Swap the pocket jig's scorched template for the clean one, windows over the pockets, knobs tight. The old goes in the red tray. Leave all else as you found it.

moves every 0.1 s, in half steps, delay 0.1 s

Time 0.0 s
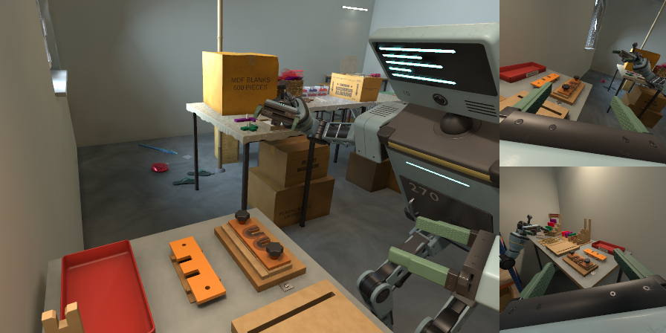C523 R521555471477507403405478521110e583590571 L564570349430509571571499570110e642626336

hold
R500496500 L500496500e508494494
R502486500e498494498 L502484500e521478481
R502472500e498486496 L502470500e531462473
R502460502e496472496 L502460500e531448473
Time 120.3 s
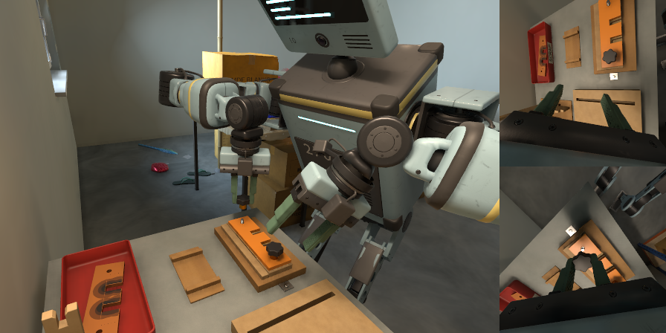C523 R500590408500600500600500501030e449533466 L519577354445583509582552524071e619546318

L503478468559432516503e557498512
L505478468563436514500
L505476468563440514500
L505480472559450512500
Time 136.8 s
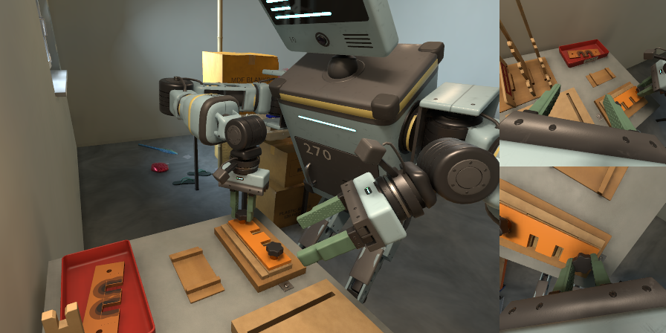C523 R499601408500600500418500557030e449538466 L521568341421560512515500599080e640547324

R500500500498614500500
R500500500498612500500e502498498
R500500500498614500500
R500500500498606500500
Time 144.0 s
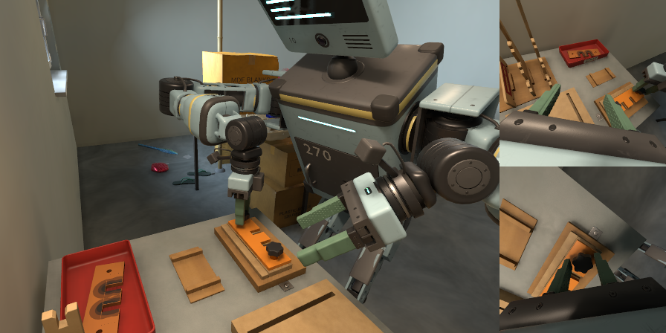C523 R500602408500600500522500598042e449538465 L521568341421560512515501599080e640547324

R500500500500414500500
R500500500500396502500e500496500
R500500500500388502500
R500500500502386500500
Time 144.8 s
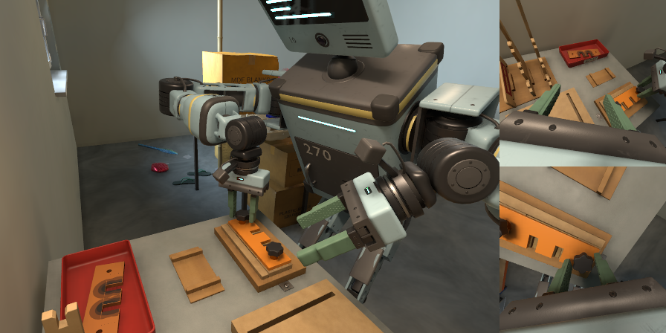C523 R500602408500600500402500519042e449538466 L521568342421560512515501599080e640547324

R500500500502388502500
R500500500500386500500
R500500500500386500500
R500500500502388500500e498496502
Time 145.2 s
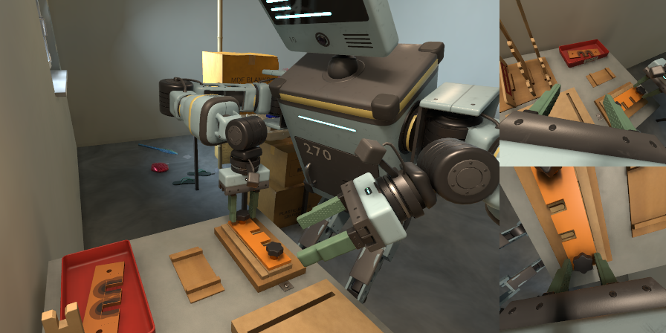C523 R500602408500600500414500449042e449539466 L521568341421560512515500599080e640547324

R500500500502386502500
R500500500500386502500
R500500500502388500500
R498500500502386500500e500496500
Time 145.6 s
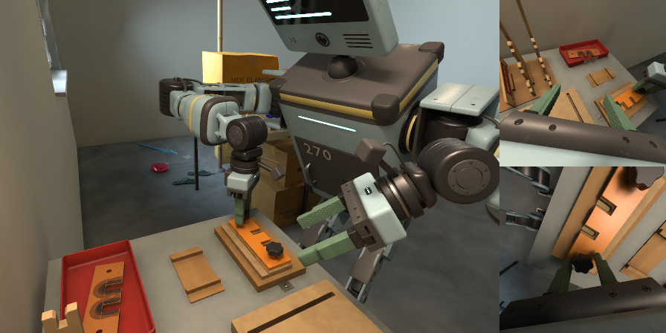C523 R500602408500600500490500400042e449539466 L521568341421560512515501599080e640547324

R500500498502386500500
R500500500500386500500
R500498500500388500500
R500500500502388502500e498496502
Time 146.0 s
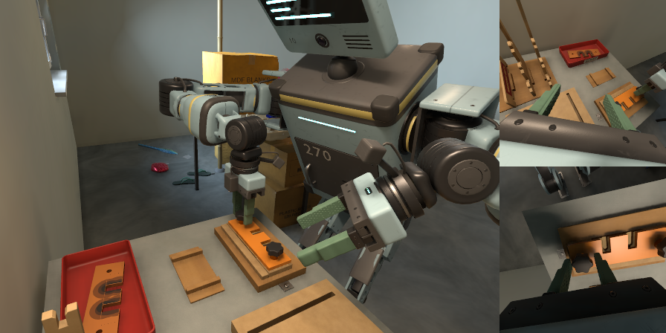C523 R499602408500600500559500419042e449539466 L521568341421560512515501599080e640547324

R500500500502386502500
R500500500502386500500
R500502500502388500500
R500500500500396502500e500496500
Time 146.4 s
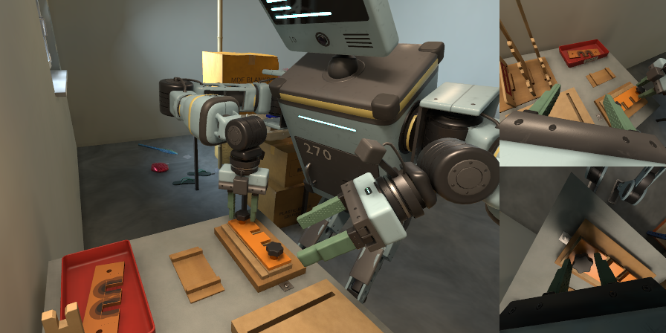C523 R499602408500600500599500490042e449539466 L521568341421560512515501599080e640547324

R500500500500434500500
R500500500500474500500
R500500500
R500500500500500500478
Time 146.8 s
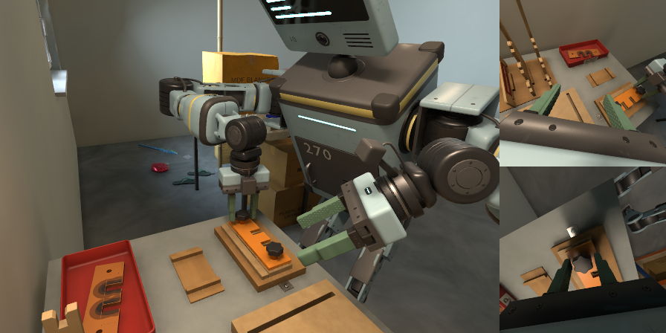C523 R499602408500600500595500530042e449538466 L521568341421560512515501599080e640546324

hold
hold
hold
R500500500500506500500
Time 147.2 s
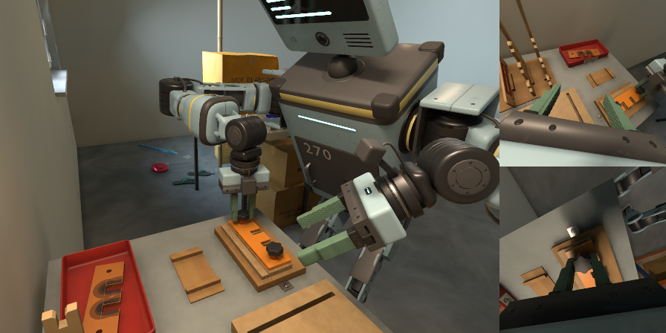C523 R499602408500600500595500530030e449538466 L521568341421560512515501599080e640546324

R500500500500536500500
R500500500500570500500
R500500500500594500500e502496496
R500500500498606500500
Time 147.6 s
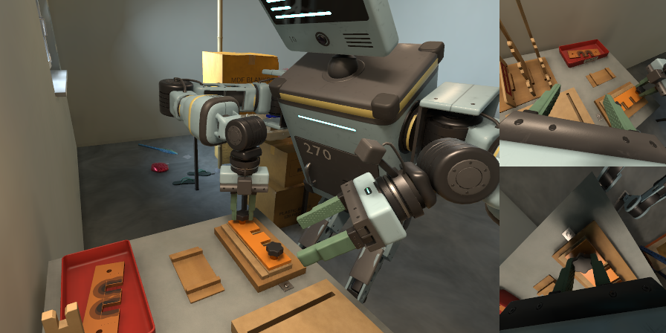C523 R499602408500600500600500495030e449539466 L521568341421560512515501599080e640546324

R500500500498612500500
R500500500498612500500
R500500500498612500500e500496500
R500500500496614500500
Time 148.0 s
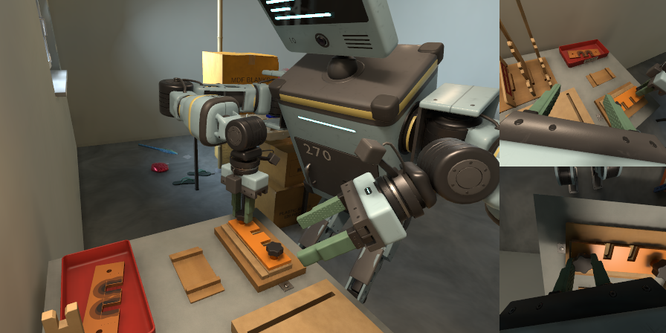C523 R499602408500600501565501424030e449539465 L521568341421560512515501599080e640547324

R500500500496614500500
R500500500496614500500
R500500500496614500500e500496502
R500500500496612500500
